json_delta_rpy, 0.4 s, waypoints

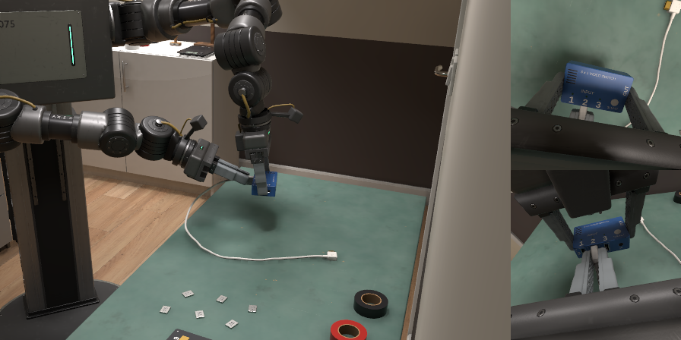R 572 347 931, 47 80 -37, 86 -50 0, 9. L 604 382 931, 8 14 -99, 87 -50 0, 80. Camera 1602 -129 1426, -83 41 -39, 43 90 3

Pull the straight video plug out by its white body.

{"right": {"position": {"x": -11.7, "y": -19.7, "z": -0.7}, "rotation": {"roll": 0.1, "pitch": 0.0, "yaw": 0.0}, "grip": 0.01}, "left": {"position": {"x": 0.7, "y": 3.1, "z": 0.0}, "rotation": {"roll": 0.5, "pitch": -0.3, "yaw": 0.0}, "grip": 0.45}}
